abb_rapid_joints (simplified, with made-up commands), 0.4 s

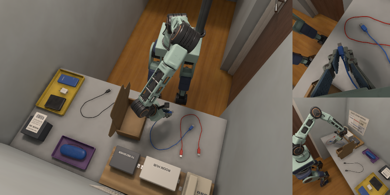R joints -17 51 -34 94 46 80 14, 461 57 118, -36 43 -83, 77 64 -1, 15. Torso joints 388. Base. Camera 888 79 1173, -42 -14 -90, -26 97 -3
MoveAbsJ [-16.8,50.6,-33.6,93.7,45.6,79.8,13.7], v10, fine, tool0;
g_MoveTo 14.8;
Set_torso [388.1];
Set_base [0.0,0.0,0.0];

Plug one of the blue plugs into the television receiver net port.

MoveAbsJ [-17.9,35.6,-41.3,108.6,53.9,69.6,27.4], v200, fine, tool0;
g_MoveTo 0.0;
Set_base [-0.1,0.1,0.0];
